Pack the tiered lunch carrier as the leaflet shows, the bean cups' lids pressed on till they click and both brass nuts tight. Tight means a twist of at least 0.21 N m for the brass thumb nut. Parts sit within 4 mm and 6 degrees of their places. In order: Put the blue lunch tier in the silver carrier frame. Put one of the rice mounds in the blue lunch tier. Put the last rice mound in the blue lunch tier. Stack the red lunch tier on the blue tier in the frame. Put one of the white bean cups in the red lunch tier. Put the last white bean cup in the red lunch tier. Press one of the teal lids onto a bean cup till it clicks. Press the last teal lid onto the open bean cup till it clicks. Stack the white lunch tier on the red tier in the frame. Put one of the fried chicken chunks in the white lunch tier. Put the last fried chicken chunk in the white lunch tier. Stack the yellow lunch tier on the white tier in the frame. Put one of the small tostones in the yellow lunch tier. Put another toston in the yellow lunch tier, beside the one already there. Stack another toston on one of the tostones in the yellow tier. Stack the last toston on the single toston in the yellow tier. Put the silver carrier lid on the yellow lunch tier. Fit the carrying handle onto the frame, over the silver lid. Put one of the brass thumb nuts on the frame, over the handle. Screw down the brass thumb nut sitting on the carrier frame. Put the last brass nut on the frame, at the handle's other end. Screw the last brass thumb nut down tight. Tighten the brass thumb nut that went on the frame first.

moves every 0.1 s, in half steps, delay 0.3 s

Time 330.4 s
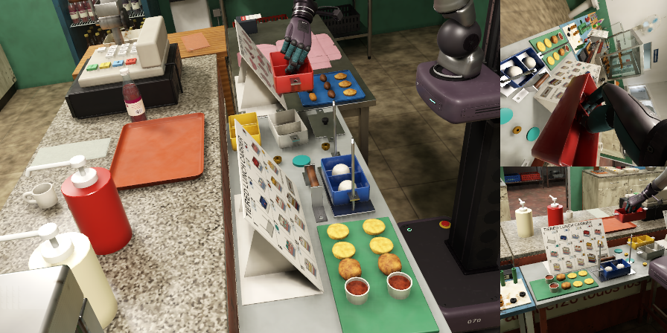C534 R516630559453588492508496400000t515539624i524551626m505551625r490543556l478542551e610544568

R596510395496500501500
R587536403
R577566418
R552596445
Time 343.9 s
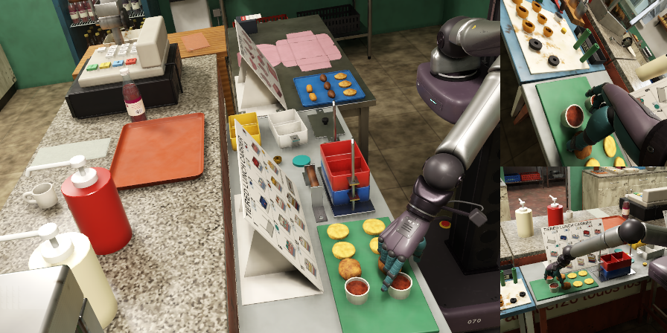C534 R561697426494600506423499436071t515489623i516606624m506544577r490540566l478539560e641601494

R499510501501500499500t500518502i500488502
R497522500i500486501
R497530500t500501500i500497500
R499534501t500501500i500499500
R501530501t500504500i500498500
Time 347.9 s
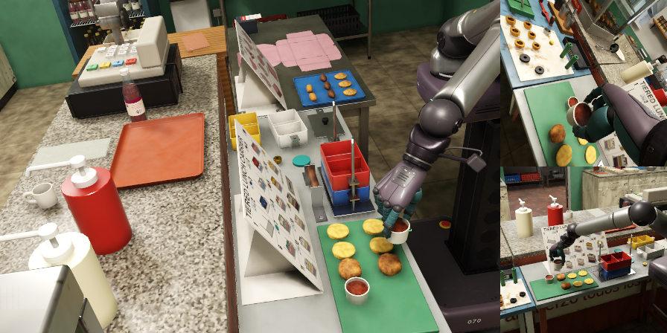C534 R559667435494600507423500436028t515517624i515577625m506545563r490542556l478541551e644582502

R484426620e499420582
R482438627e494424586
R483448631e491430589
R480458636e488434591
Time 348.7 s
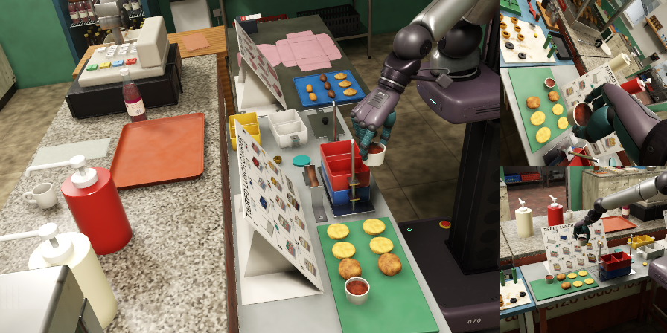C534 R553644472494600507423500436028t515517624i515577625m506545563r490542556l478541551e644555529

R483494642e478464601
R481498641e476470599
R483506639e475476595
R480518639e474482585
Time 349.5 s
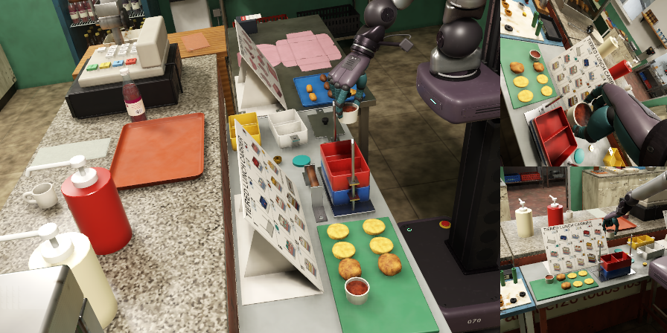C534 R547642516494600507423500436028t515518624i515577625m506545563r490542556l478541551e636542561

R493604552e423516456
R496608531e412522447
R498608518500500500500e409532434
R499594511e422534431
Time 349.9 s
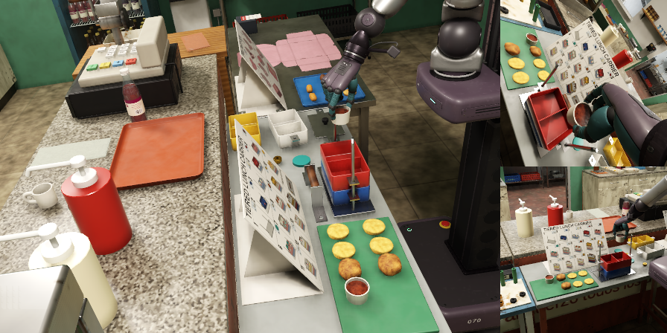C534 R545654532495600507423500436028t515518624i515577625m506545563r490542556l478541551e630542563

R500572506
R500544506
hold
hold
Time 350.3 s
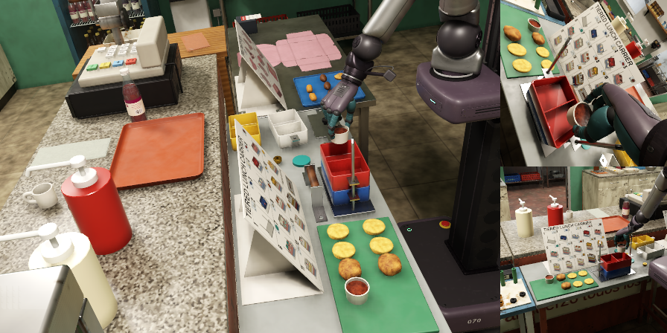C534 R544671535496600507424501436028t515518624i515577625m506545563r490542556l478541551e616546553

hold
hold
R503510500
R504522502
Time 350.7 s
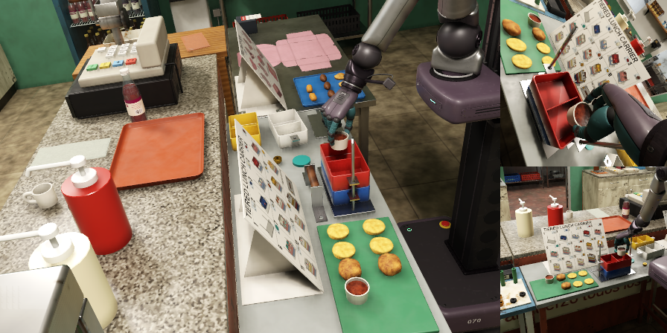C534 R544675535495600507423501436028t515518624i515577625m506545563r490542556l478541551e612549548

R505544503
R505558503
R505560503
R504552502
R503540503
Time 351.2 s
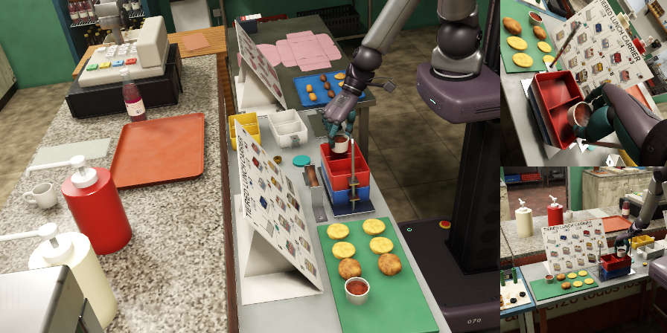C534 R544678535495600507423501436028t515518624i515577625m506545563r490542556l478541551e610551544

R503530503
hold
hold
R501502501
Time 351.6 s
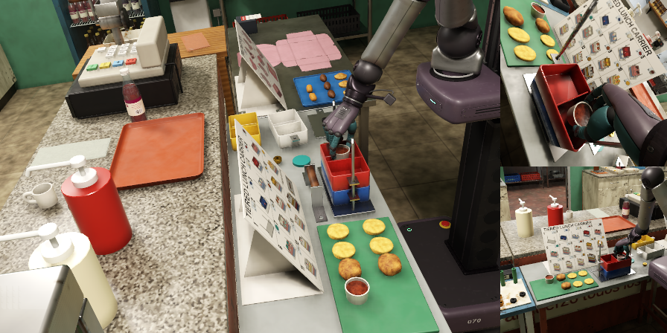C534 R545688535495600507423501436028t515518624i515577625m506545563r490542556l478541551e604558535

hold
hold
hold
Rt500507499i501492499
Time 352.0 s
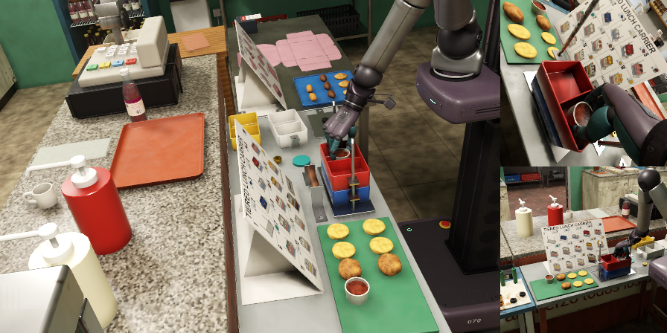C534 R545690535495600507423501436028t515518624i515577625m506545563r490542556l478541551e602560532

R503496503t501500500i500499500
R503494503t500498500i500502500
R503490503t500496500i500504500
R501480501t500495500i500505500m500499503r500499502l500499502
R501464501i500504500m500500506l501497503
R501434499t500498500i500502500m500500506r500499506l500498505
R502406493m500500506r500499504
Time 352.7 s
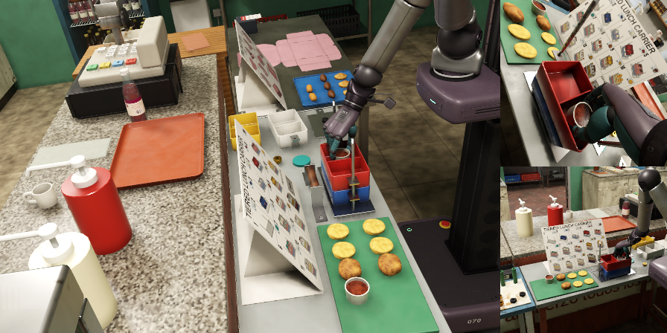C534 R545689535495600507423500436032t515515624i515579626m506545563r490542556l478541551e602560533

R501392483i500499500m500499505l500500502
R500392476m500499504r500500502l501500502
R496396466500500500500r500500502e572456589
R494400452499500501500r500500502e572472553
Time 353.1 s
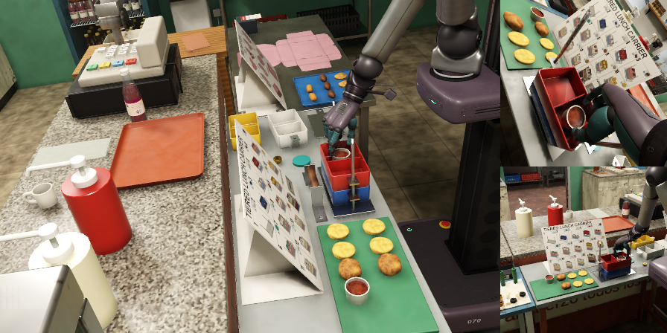C534 R545681534495600507423501436038t515511624i515583626m506544570r490540561l478539556e609553541

R495402437r500500502l500500502e570484521
R494410419497500500500m500500501r500500502e563494492
R494416401497502497500r500500502
R493428382497502497500
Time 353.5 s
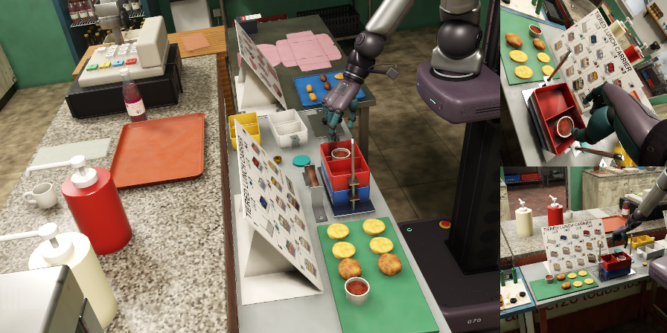C534 R545664529495600506424500435037t515511624i515582626m506543574r490540564l479539558e621544556

R493440372497502497500t500496500i500504500
R493456364497500497500t500495500i500506500
R493468361496500498500
R493478358495500497500e512544403
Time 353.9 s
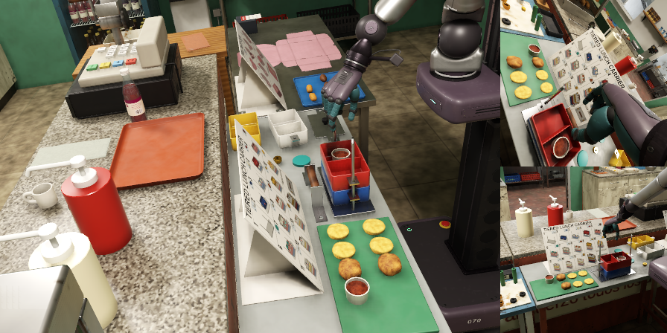C534 R543651514496600505424500435037t515511624i515582626m506543574r490540566l479539559e630544553

R492486357
R493496355495500497500
R493504355
R495516357495500497500
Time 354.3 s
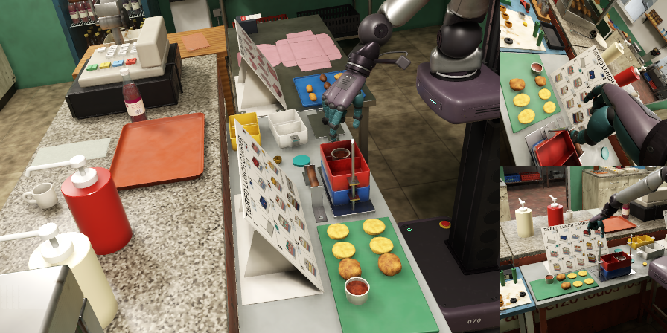C534 R542644491497600503423500436044t515506624i515588626m506543574r490540566l479539559e633549539

R492526359
R492540362495500497500e479582411
R493552367e478590412
R494568376496500498500e473594419
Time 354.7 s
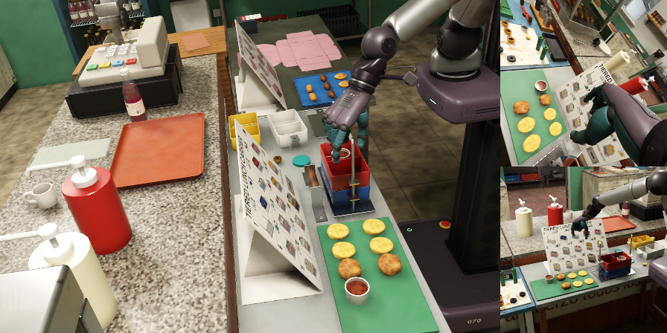C534 R540645467499600502423500436044t515506624i515588626m506543574r490540566l479539559e633558524

R495584386496500498500e470596428
R495600402496500498500e468598435
R497614416e468600443
R496624433494500500500e469598450
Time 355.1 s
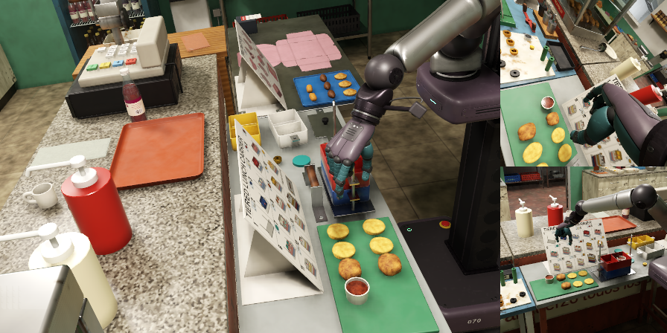C534 R539652445501600500423500436044t515506624i515588626m506543574r490540566l479539559e629572510

R499632448
R499632466
R500628479
R501606489
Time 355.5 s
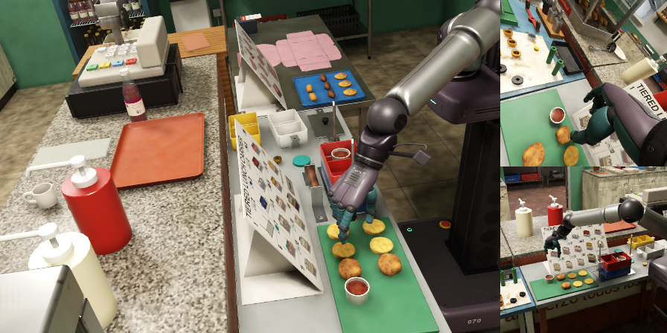C534 R538670430502600499424500436044t515506624i515588626m506543574r490540566l479539559e624588500

R500582497
R503550500
hold
hold
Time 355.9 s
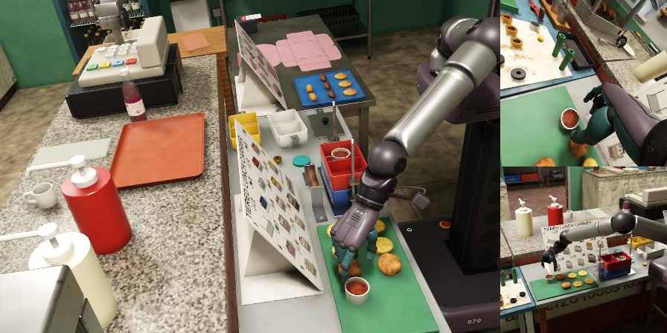C534 R538690425502600497423500436044t515506624i515588626m506543574r490540566l479539559e619601495

hold
hold
R499508501
R497518503501500499500
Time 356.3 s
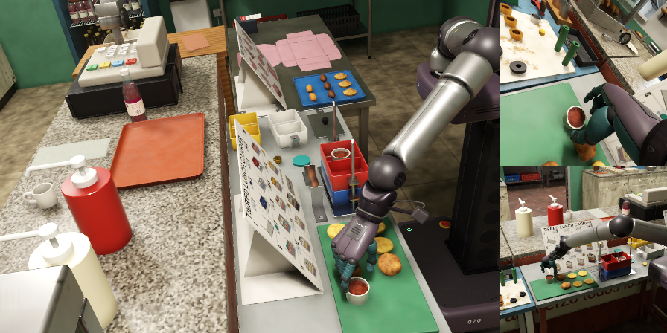C534 R538697424502600497423499436044t515506624i515588626m506543574r490540566l479539559e618604494

R496530501
R497536503
R500534503
R501526501t500506500i500496500
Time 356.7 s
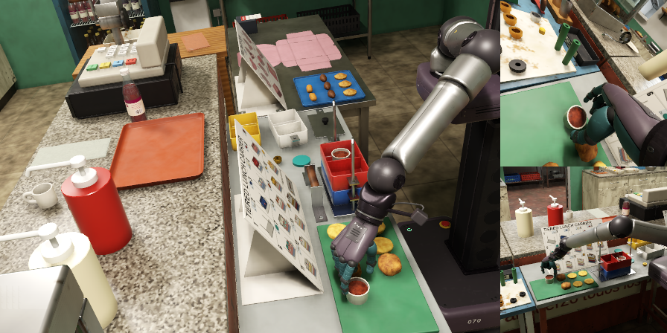C534 R537699424502600497423500436044t515506624i515588626m506543574r490540566l479539559e618605494

R501516501
R501508501i500496500
Rt500504500i500496500
Ri500496500
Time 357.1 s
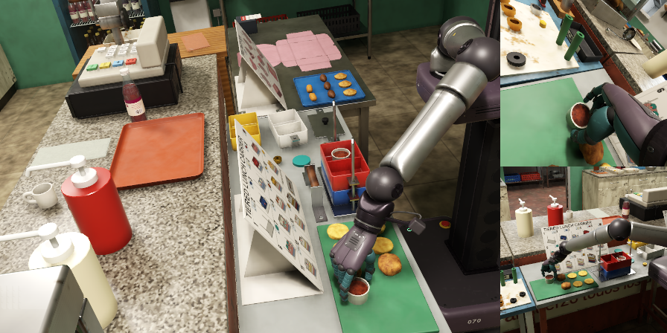C534 R537704424502600498423500436041t515509624i515586626m506543574r490540566l479539559e616609494

Rt500503500i500495500
Rt500503500i500495500
Rt500504500i500495500
Ri500494500
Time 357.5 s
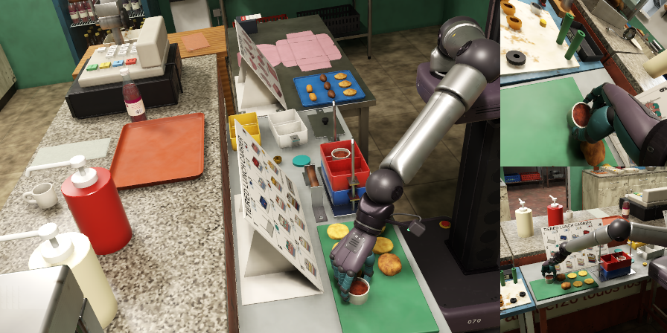C534 R537705424502600498423500436033t514514624i515581626m506543574r490540566l479539559e615610493

Rt501503500i501496500m500500499
Rt501508499i501491499m500500497r500500498l500501498
Rt502514498i502486497r500500497l501500497
Rt501514498m500500497l501501497
R503490503t501516497i501485497m500500497r500500497l501501497
R503476503m500500497r500500497e507494499
R501448504m500500497r500500497l500500498e514476504
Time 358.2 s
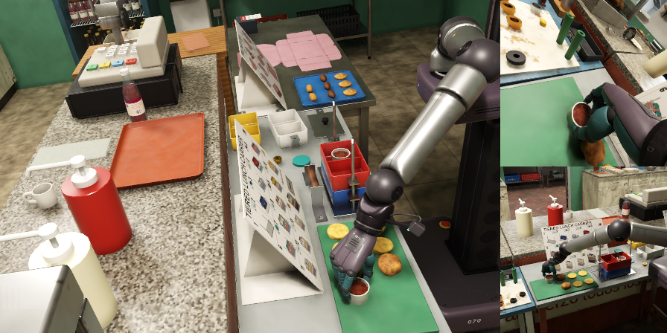C534 R537705424502600498423500436029t515516624i515576626m506543572r490540564l479539558e615610493

R501416504t501515498m500500497r500500497l500500498e517458507
R502386509e522438512
R503368516m500500497r500501497l500501498e526424520
R503358527e528418526
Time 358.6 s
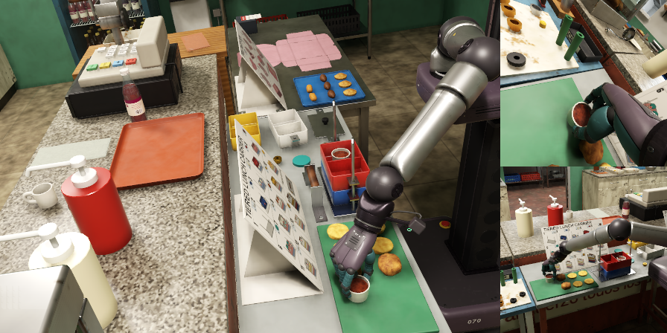C534 R537703425502600498423500436028t515516624i514576625m506543568r490540561l479540555e616608494

R505356536e528414531
R506358548t500516498m500501498r499501499l500501499e531412537
R508364560499502499500
R507370574
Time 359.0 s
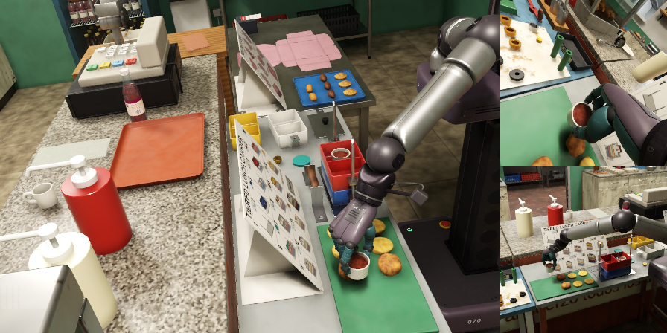C534 R537683426502600497423500436028t515516624i514575625m506543565r491541558l479541552e620596497

R510380588500502500500i502485498m500501499r500501499
R512390600501502499500
R514402611501502499500e535414568
R514414620
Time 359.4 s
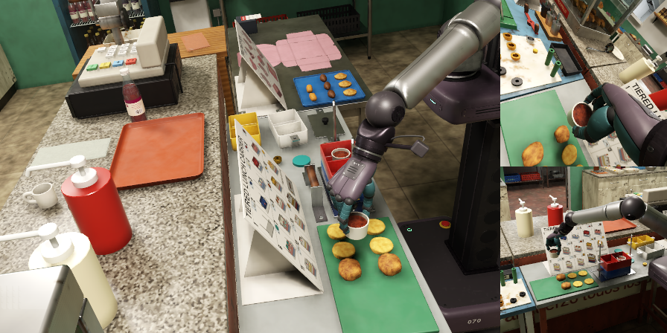C534 R538662434502600497423500436029t514516624i514576625m506544563r490542557l478542551e625581504

R514426630500504500500
R514438635
R515450640e528432591
R515460642503502500500e523438595
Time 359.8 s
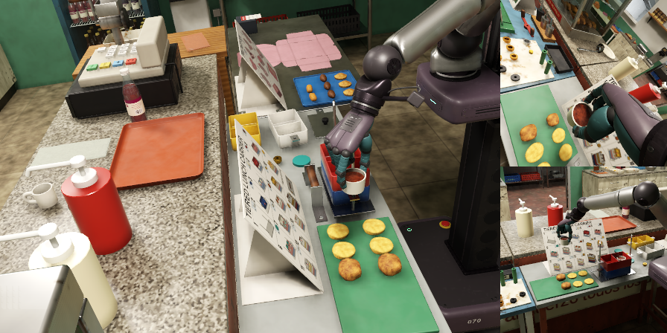C534 R539645451502600497422500437029t514517624i515576626m506545562r490542556l478542551e630566515

R516470644501504499500e520444597
R516478647e516446604
R516486650501504499500e513452607
R515502645e506460605
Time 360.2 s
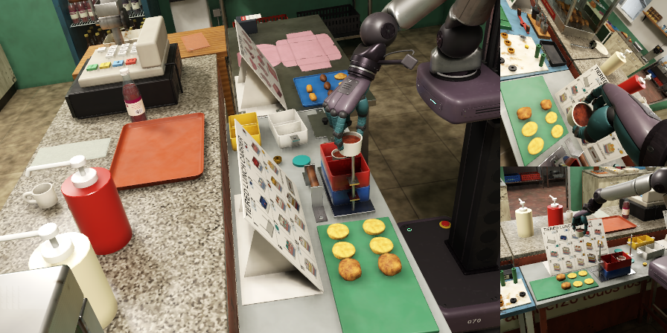C534 R541636473502600496421499438029t514517624i515576626m506545562r490542556l478542551e635554530

R515526637e496468595
R514560617501502499500e484482566
R511594590e466494525
R507618558e445506487
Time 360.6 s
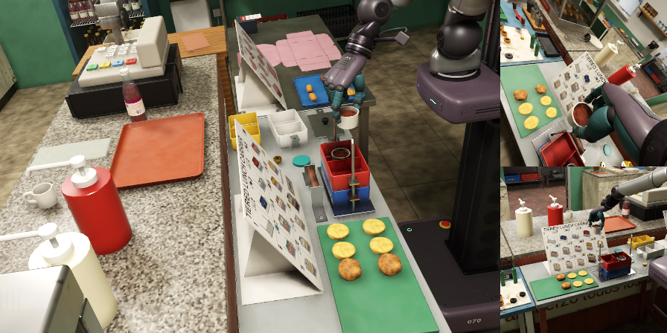C534 R544633496502600497420500440029t514517624i515576626m506545562r490542556l478542551e637545548

R504632534e428514465
R502634520e415522456
R504630513e412530447
R504616510e423536438
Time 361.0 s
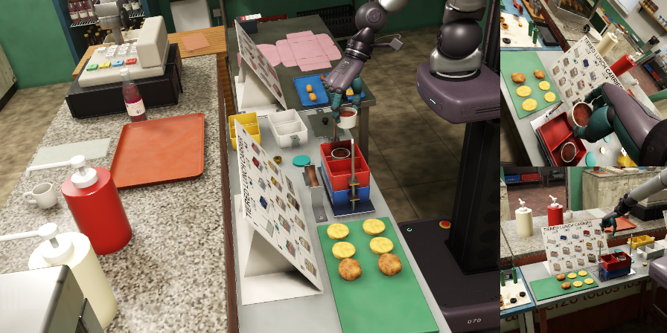C534 R545646512503600497420500441029t514517624i515576626m506545562r490542556l478542551e632543555

R501592507e442536436
R500564506500502503500e463532444
R500534503
hold
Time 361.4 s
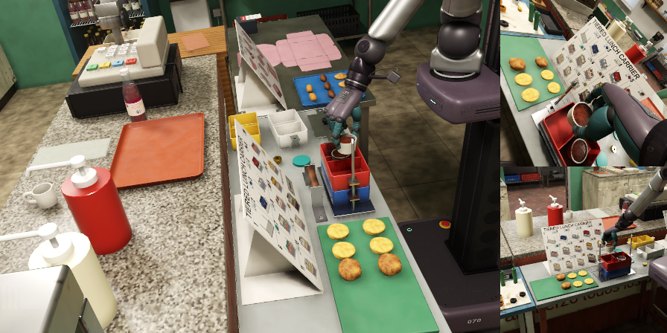C534 R546667514503600497420501441029t514517624i515576626m506545562r490542556l478542551e619548546

hold
hold
hold
R503510503
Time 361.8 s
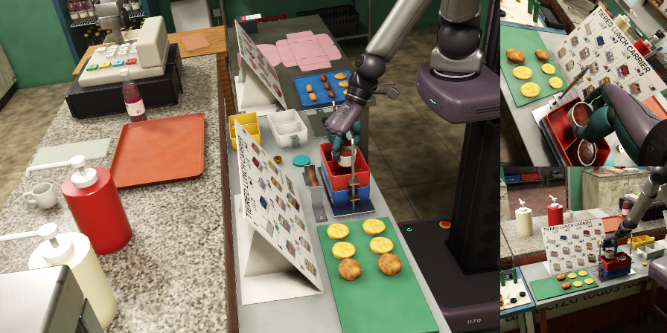C534 R545675514502600497419500441029t514517624i515576626m506545562r490542556l478542551e615552540

R504522502
R506542500
R506556500
R504560502
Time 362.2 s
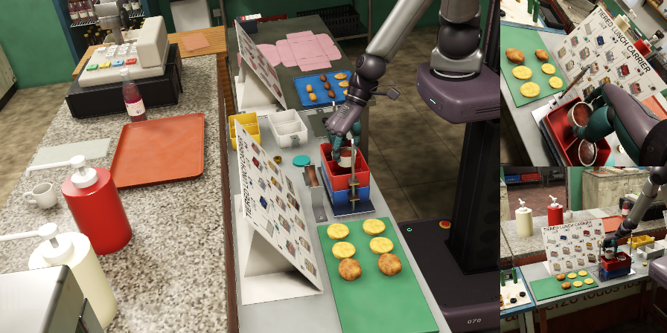C534 R545676514502600497419500441029t514517624i515576626m506545562r490542556l478542551e614552539

R503552503
R503540503
R503530503
hold
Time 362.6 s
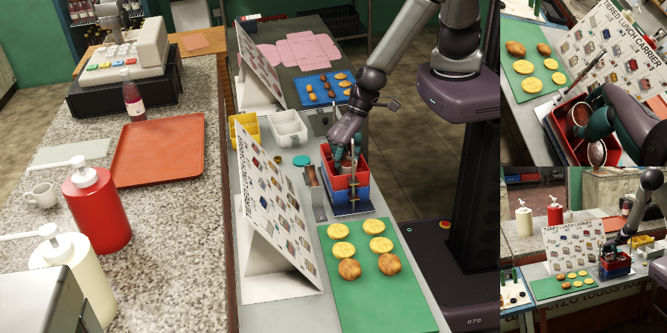C534 R546685514502600497419500441029t514517624i515576626m506545562r490542556l478542551e612558530

hold
hold
hold
Rt501512498i501488498
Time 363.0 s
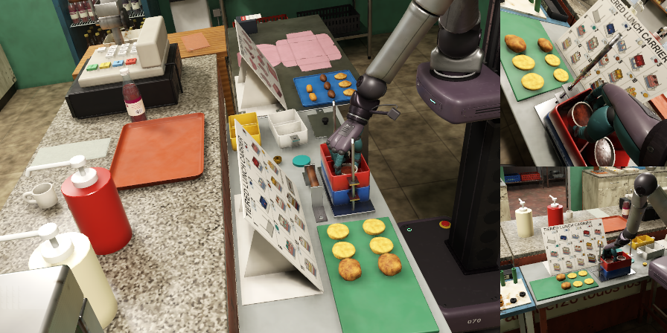C534 R546690514502600497419500441029t514517624i515576626m506545562r490542556l478542551e610563524

R501496501t500504500i500496500
Rt500499500i500501500
R501492501t500497500i500503500
R503480503t500495500i500505500
R501462504t501495500i501506500m500499505r500500503l501498502
R498432507t501497500i501504500m500498507r500499504l500499503
R488408511i500501500m500499508r500498507l500498506
